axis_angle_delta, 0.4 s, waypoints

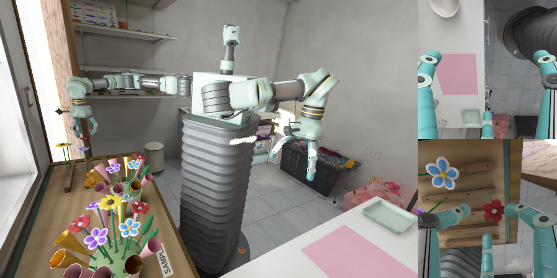R 394 -614 207, 0 0 -100, -92 -39 0, 59, tips 0 -38 146, 33 19 147, -32 19 147. L 254 400 325, 0 0 -100, 0 -100 0, 142, tips 0 82 147, 71 -41 147, -71 -41 147. Base. Camera 885 423 591, -81 -46 -36, -52 85 8

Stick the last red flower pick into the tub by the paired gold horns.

right position: 0.0 -0.7 -2.8; rotation: -0.17 -0.01 0.99 1.2; gripper: 5.9; thumb: 0.0 0.1 0.1; index: 0.0 0.0 0.0; middle: 0.0 0.0 0.0
left position: 0.0 0.0 0.0
base: 0.0 0.0 0.0
